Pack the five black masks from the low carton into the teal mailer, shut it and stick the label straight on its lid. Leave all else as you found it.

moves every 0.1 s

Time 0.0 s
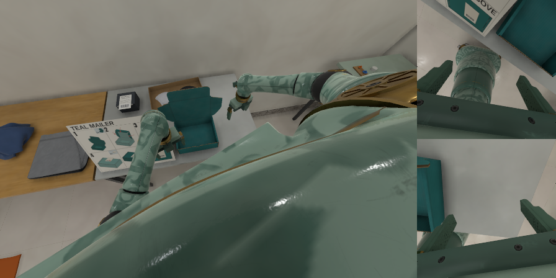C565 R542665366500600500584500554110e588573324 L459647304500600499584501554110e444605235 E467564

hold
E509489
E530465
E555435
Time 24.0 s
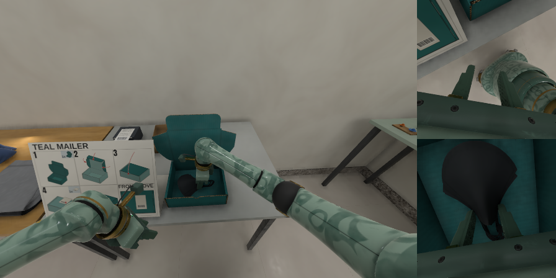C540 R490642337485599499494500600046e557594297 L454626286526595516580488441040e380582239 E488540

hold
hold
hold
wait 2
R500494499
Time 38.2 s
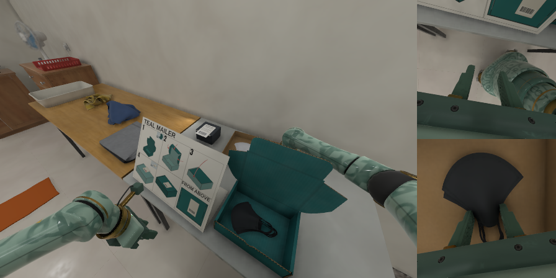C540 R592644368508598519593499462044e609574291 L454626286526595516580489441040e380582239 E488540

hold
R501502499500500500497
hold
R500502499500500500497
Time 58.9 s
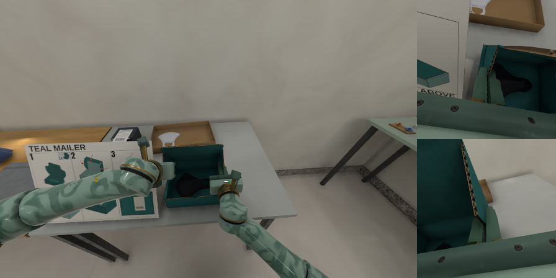C540 R513614343492513599600499509002e574619246 L459605330495572569600501506002e395572268 E488540

R500504499503500500500
L500501499
hold
hold
hold
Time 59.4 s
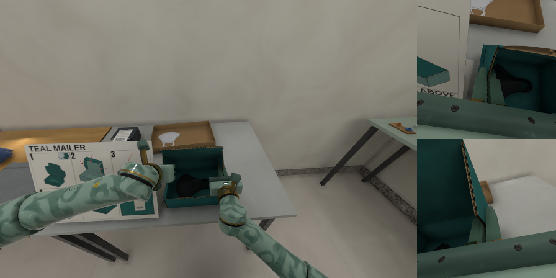C540 R513615343492512599600499508002e574619245 L459605329495571570600501505002e394574267 E488540

L500499500501500499540
L500499500501500499540
R501500500500500500500 L500499499500500500540
L500499499500500500528
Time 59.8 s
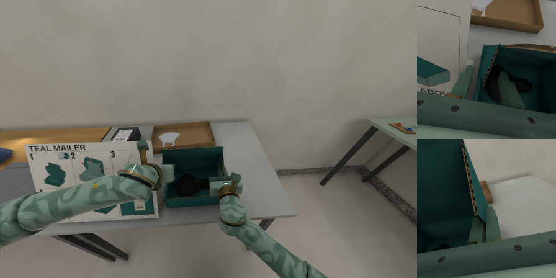C540 R513615343492512599600499508002e574619245 L459605329496571570600501505056e394574267 E488540

L500500500
hold
hold
hold
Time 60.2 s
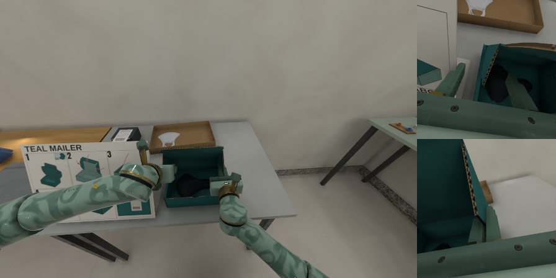C540 R514615343492512599600499509002e575619245 L459605329496571571600501505070e394574267 E488540

L500496496
L501489490
L501483483498502502500
L500478477495506504500
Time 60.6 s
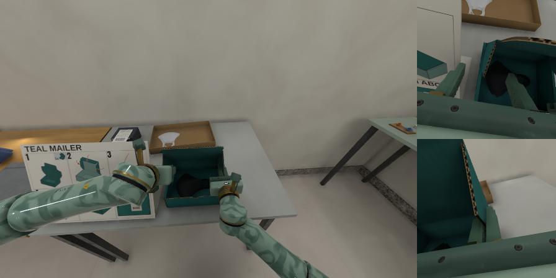C540 R514615343492512599600499509002e574619245 L459601325496571570600502504070e393572267 E488540

L498474477490512508500
L494471480486519512500
L493468485484524514500
L494465490484526514500
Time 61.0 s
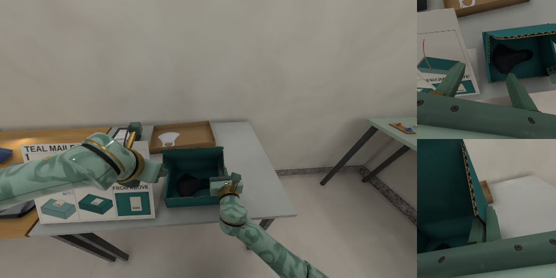C540 R514615343492512599600499509002e575619245 L457587316501584554594517471070e389559269 E488540

L497463497485527514500
L503463504486527513500e510468514
L510464512487528512500e520473519
L517468519489529511500e529476523
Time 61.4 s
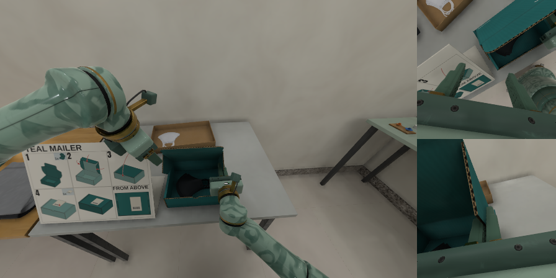C540 R514615343492512599600499509002e574619245 L459571319503594535569523431070e393545275 E488540

L525475526491530511500e537482526
L532482533493530511500e548489528
L536492537496529510500e553499526
L538503538498527509500e556509522
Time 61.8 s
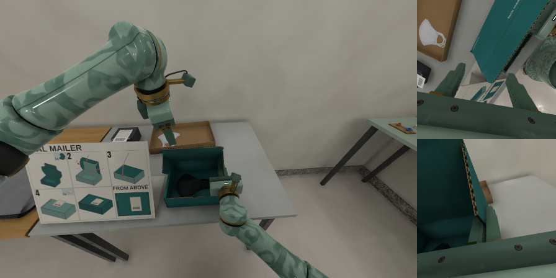C540 R513615343492512599600499508002e574619245 L473565334501597523528522407070e412539286 E488540

L533512534500522508500e551516516
L525514526502515506500e540517509
L515511516503508504500e525514504
L507506507
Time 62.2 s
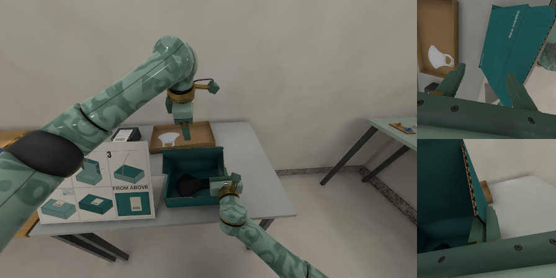C540 R513615343492512599600499508002e574619245 L483570344498597523507523403070e431545291 E488540

L501502502502500500500
L500500500
hold
L501503498499500500500
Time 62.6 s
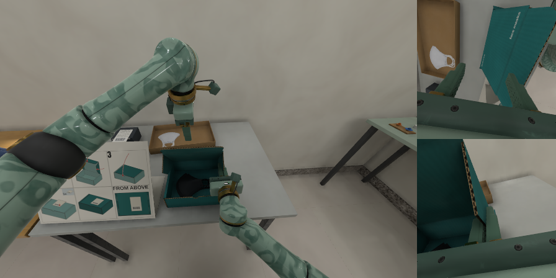C540 R514615343492512599600499508002e574619245 L483571344498597524507524403070e431546291 E488540

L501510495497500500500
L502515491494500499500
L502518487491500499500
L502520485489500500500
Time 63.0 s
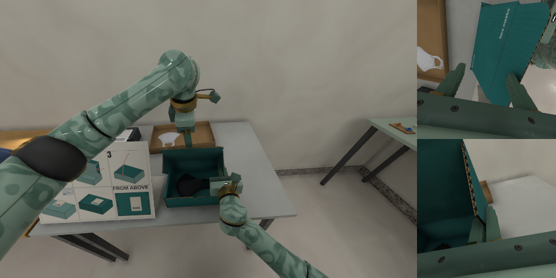C540 R513615343492512599600499509002e574619245 L484578339499599514507514401070e431548291 E488540

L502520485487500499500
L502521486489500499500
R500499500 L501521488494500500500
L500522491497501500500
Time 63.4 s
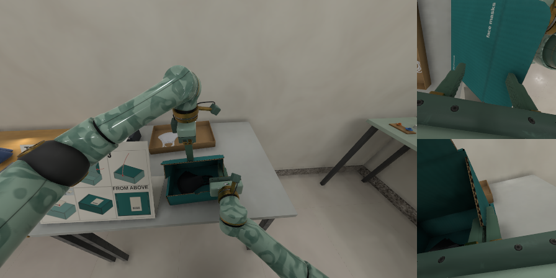C540 R513615343491512599600499509002e575619245 L484585334500600501507501400070e431551290 E488540

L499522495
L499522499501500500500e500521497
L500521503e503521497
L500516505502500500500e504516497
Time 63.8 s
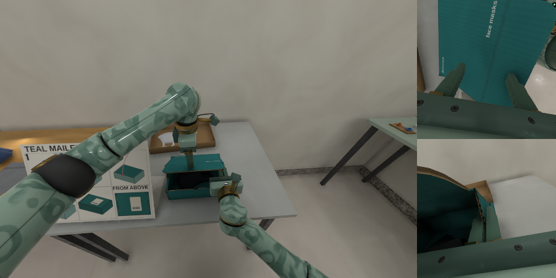C540 R513615343492512599600499509002e574619245 L484595334500600500507500400070e431559289 E488540

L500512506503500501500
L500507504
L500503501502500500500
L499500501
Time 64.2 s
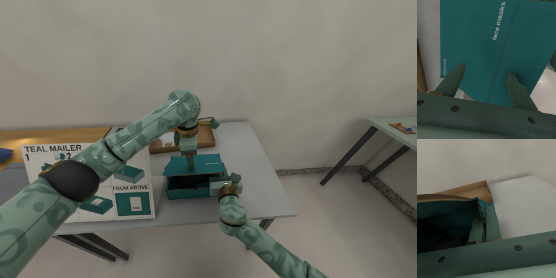C540 R513615343492512599600499508002e574619245 L484598335500600503507503400070e431562289 E488540

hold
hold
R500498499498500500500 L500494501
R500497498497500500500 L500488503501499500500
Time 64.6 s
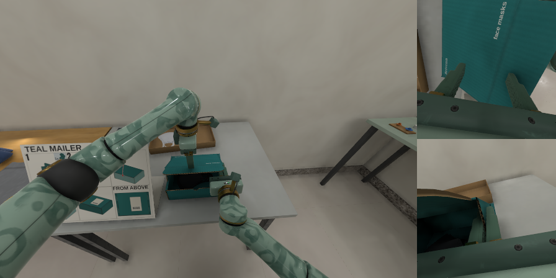C540 R513614343492514599600499509002e574619245 L484597336500600504507504400070e431561289 E488540

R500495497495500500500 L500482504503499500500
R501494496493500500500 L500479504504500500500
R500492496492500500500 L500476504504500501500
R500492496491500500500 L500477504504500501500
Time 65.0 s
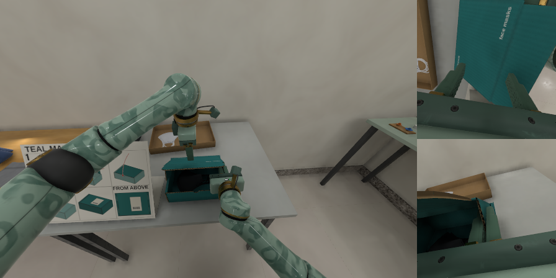C540 R514612342492525596600499509002e572619245 L484587338499600509508509401070e431555290 E488540

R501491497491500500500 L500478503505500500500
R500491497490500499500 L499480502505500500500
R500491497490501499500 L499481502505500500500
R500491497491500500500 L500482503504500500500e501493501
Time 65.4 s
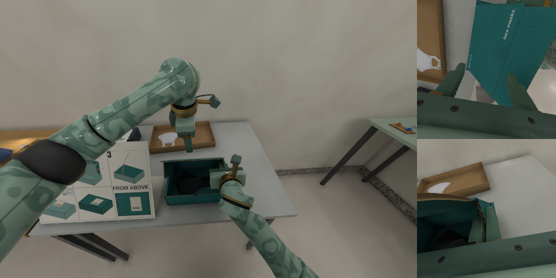C540 R514608341492540591600499509002e565620246 L484579339499599517508517402070e430550290 E488540

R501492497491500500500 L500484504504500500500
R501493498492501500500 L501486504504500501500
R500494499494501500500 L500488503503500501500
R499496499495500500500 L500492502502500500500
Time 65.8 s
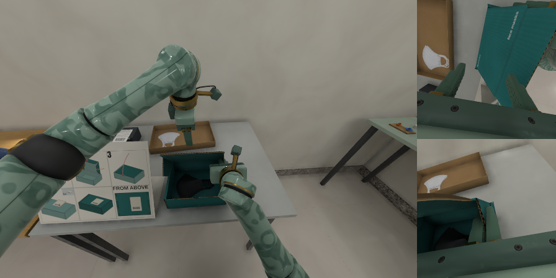C540 R514606340493550586600499509002e557620247 L484573341498598521507521403070e430547291 E488540

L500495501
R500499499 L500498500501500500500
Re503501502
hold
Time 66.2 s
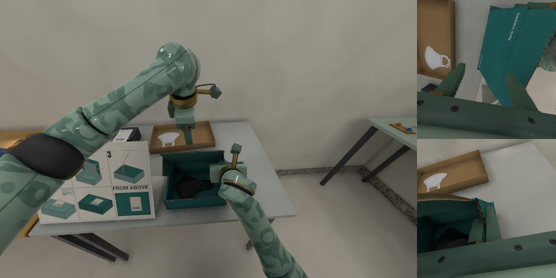C540 R514605340493552585600499509002e555620248 L484573341498597522507522403070e430546291 E488540

hold
R500499500500500501514
hold
hold
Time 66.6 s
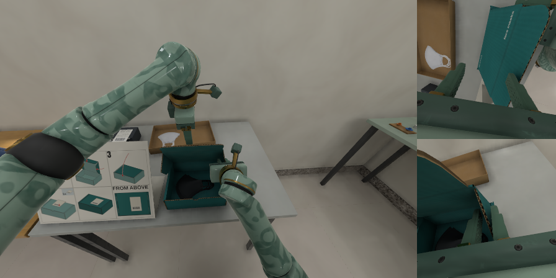C540 R514605340493552585600500509016e555620248 L484572341498597522507523403070e430546291 E488540

hold
R500500500501500500500 L500500499
R500503500504500500500 L500501498499500500500
R500507501508500500500 L500503497498500500500
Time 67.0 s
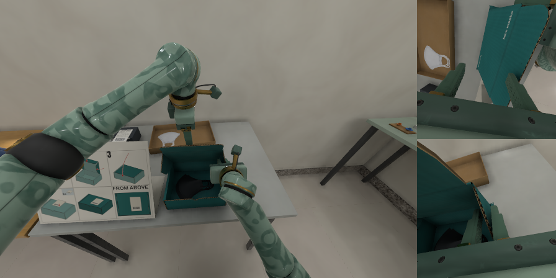C540 R514606340493548587600499509016e557620248 L484573341498598521507521403070e430547291 E488540

R500510503513500501500 L500504496498500500500
R500513503517500502500 L500505495497500500500
R500513502518500502500 L500505495497500500500
R500513502517499501500 L500504496498500500500
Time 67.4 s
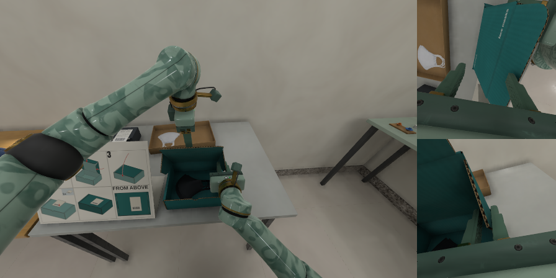C540 R514612341492526596600500508016e569620244 L484575339498598518507518402070e430547291 E488540

R499511501515499501500e517497497 L500503497
R499508500511499501500
R500504500506500500500
hold
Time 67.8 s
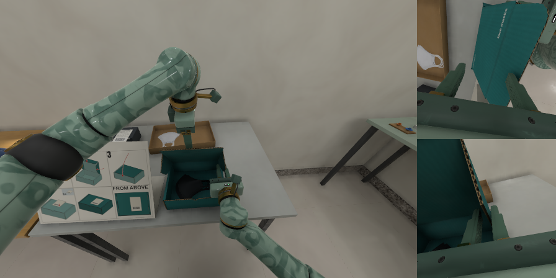C540 R514615342492512599600499509016e574619243 L484575338499599517508517402070e429547291 E488540

hold
hold
R500499500500500500484
hold
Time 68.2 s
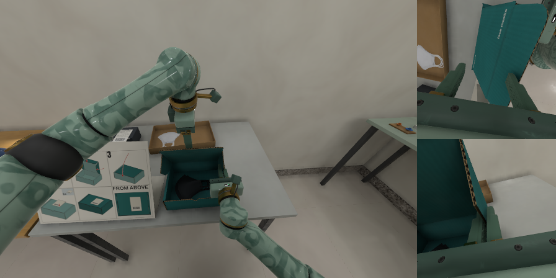C540 R513615342492512599600499509003e574619243 L484575338498599517508517402070e429547291 E488540

hold
hold
L500501499
R500500499501500500500 L499502497499501500500
R500501499502500500500 L499505495498501500500
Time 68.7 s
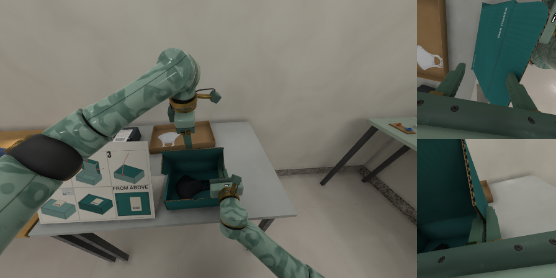C540 R513615342491511599600499509002e575619243 L484576338499599516507516402070e429547291 E488540

R500502499503500501500 L500507494497500500500
R500501499 L500508493496500500500
R500500499501500500500 L500508493495500500500
L500509494495501500500
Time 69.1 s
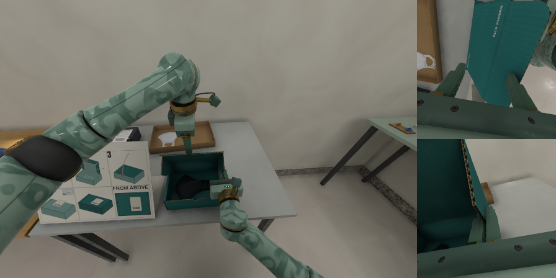C540 R513615341491509599600499509002e575619243 L484578336499599511507511401069e429548291 E488540

L500510494495501500500
L500509495496500500500
L500505498498500500500
L500503499
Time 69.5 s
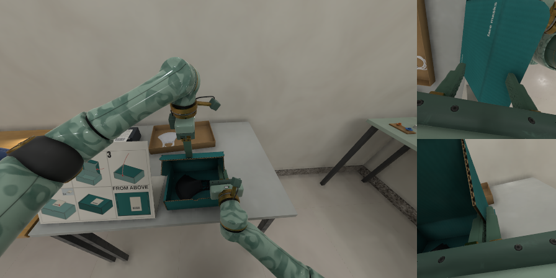C540 R513615341491508599600499509002e575619243 L484581334500600504507504400070e429548291 E488540

hold
hold
hold
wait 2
L500505498499500500500
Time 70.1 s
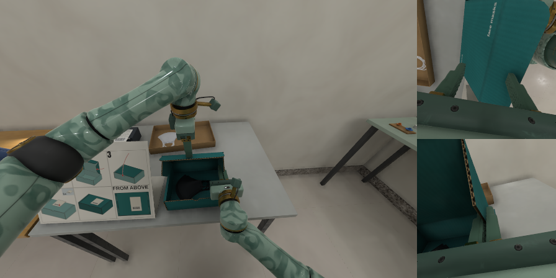C540 R513616341491508599600499509002e575619243 L484581334500600504507504400070e429548291 E488540

L500509496497500500500
L500513495497500500500
L500516494
L500518495e498518498
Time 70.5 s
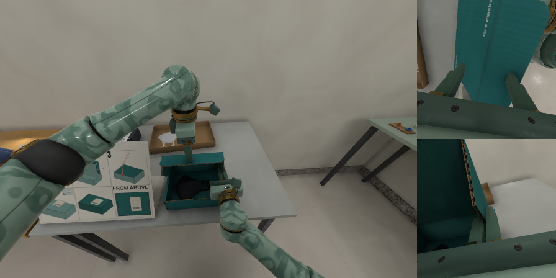C540 R513616341491507599600499509002e575619243 L484586332500600500507500400070e429551290 E488540

L500518496
L500518498
L500517500
L500517502501500500500
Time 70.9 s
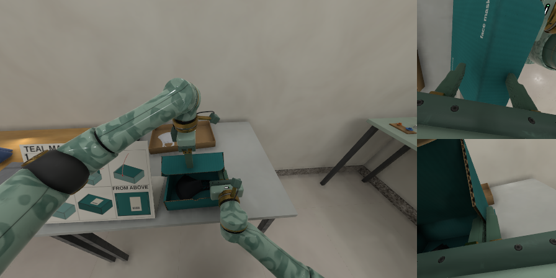C540 R513615341491507599600498510002e576619243 L484592331500600500507500400070e429556289 E488540

L500517504502500500500
L500513505503500500500
L500509504503500500500
L499506502
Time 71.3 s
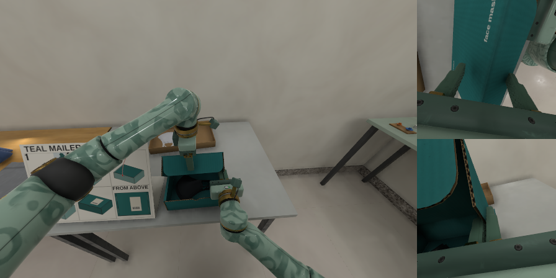C540 R513615341491508599600499510002e575619243 L484597333500600502507502400070e429561289 E488540

hold
hold
hold
hold
L500501500501500500467
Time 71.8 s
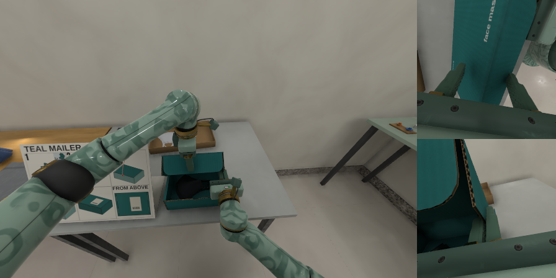C540 R513615341491508599600499509002e575619243 L484598333500600503507503400070e429561288 E488540

hold
hold
L501500499500501500495
hold
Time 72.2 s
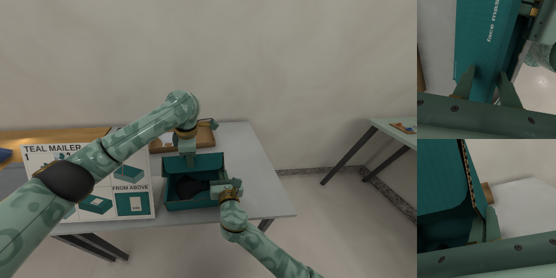C540 R513615341491508599600499510002e575619242 L484598333500600504507504400038e429562288 E488540

hold
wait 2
R501499501500501500524 L501500499500500500496
L501500499500500500508
R500500500
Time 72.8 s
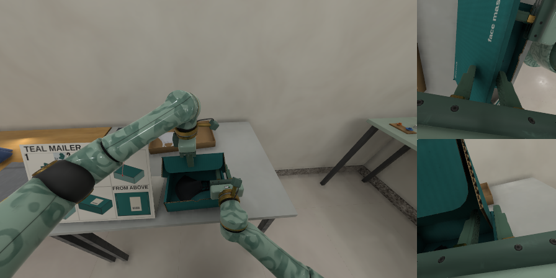C540 R514615341491508599600499509026e575619243 L484598333500600504507504400036e429562288 E488540

L500500499
L500500499500500500490
hold
hold
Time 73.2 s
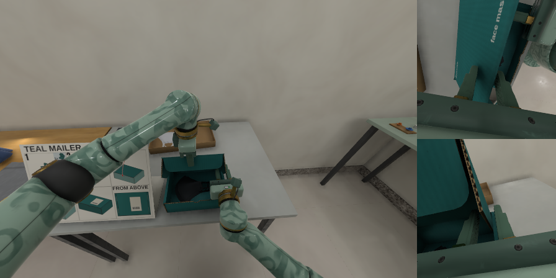C540 R514615341491508599600499509026e575619242 L484598333500600504507504400030e429562288 E488540

L500500499500500500507
hold
hold
hold
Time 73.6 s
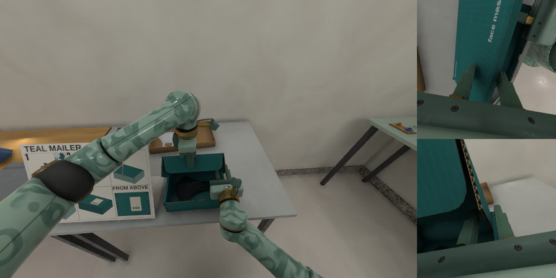C540 R514615341491508599600499509026e575619243 L484598333500600504508504400038e429562288 E488540

hold
R501498489
R503496477499499499500
R504494466498498498500 L500500500500501500500
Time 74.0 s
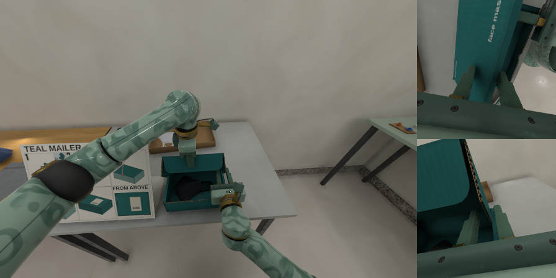C540 R514614335490510599600498510026e576619239 L484598333500600504507504400038e429562288 E488540

R505493460497498498500e516495473
R505494465 L500501499501500500500
R505496476 L501502498502500500500
R514496486500500500500 L501504497503500500500
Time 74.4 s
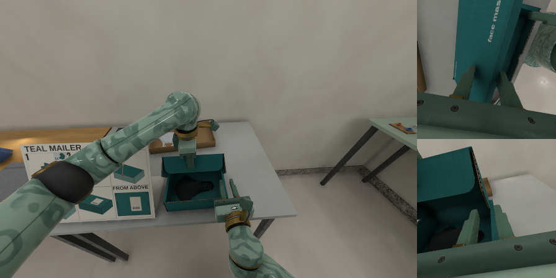C540 R516612322489512599599497511026e582617228 L484598333500600505507505400038e429562288 E488540

R527495494 L501506495505500500500
R538498502502500499500e537485498 L501508493508500501500
R545500507504501497500e541481501 L501511490510500501500
R550502511504503496500e540478501 L500515489513500501500
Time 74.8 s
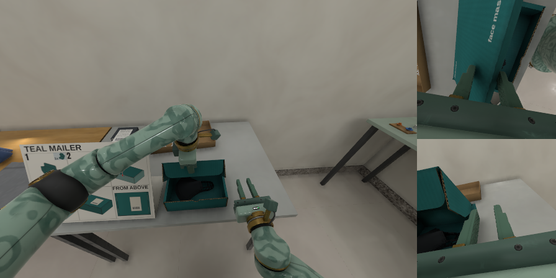C540 R534612322490509599599494511026e597610226 L484602329499598519507519402038e425567286 E488540

R551503513503503495500 L500517488515500501500
R544502512501503495500 L500518488515500501500
R533500509499502496500 L501519489515500501500
R517499505 L501520490515500501500
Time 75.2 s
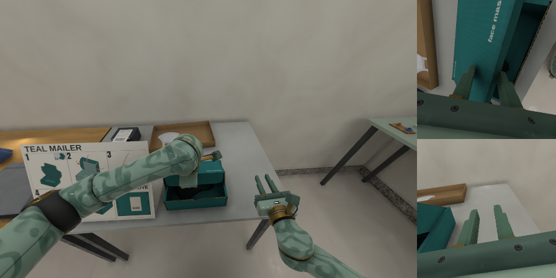C540 R551612327493509599599488508026e610601227 L485609324497591542507542409038e421577280 E488540

L500520491515500501500
R501500500 L500519493515500501500
R500500500500501500500 L500518494514500501500
L500516495512500501500
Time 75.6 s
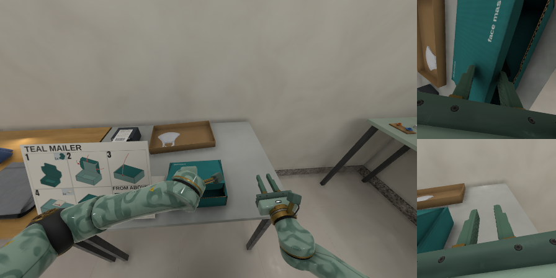C540 R552612327494509599599488507026e611600227 L485617321496580560506561421039e418586274 E488540

L500514496511501501500
L500512497509500501500
L500510497506500500500
L500506498503500500500
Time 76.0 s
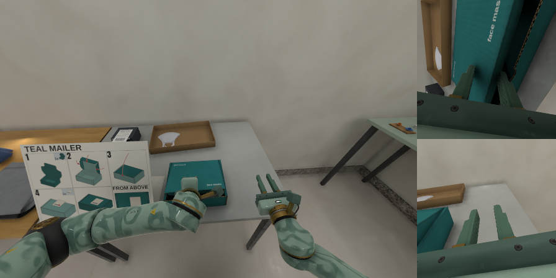C540 R552612327494509599599488507026e611601227 L485622320495572569505569428039e417590270 E488540

hold
hold
hold
L500500498494500500503
L500500497487500499500
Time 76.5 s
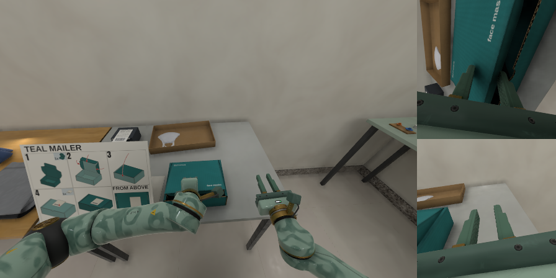C540 R552612327494509599599488507026e611601227 L485622320495574567505568426042e417590270 E488540

L500501497482500499500
L500502497478500499500
L500504497475500498500
L500506497473500498496
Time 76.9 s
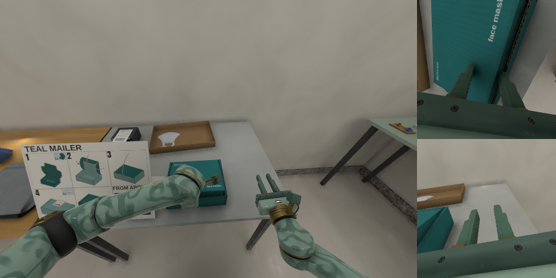C540 R552612327494509599599488507026e611601227 L485623318497591541506541409043e420587274 E488540

L500506497472500498500
L501507497472500498500
L500507498476500498500
L500506499481500499500
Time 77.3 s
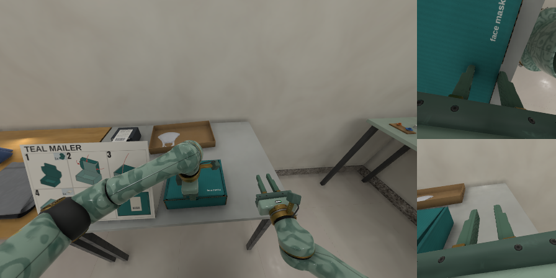C540 R552612327494509599599488507026e611601227 L485625317499600507507507400040e424581279 E488540

L500507500490500499500
L500507500497500500500
L500505500
L500505500500500500500
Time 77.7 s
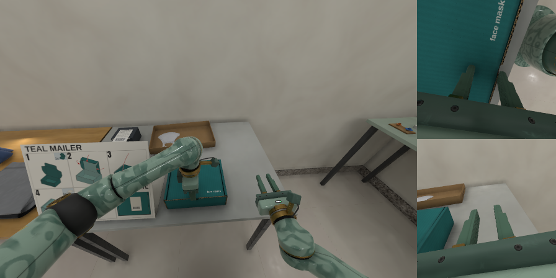C540 R552612327494509599599488507026e611601227 L485627318500600493507493400039e427581280 E488540

L500505499500500500503
L500505499499500500503
hold
hold
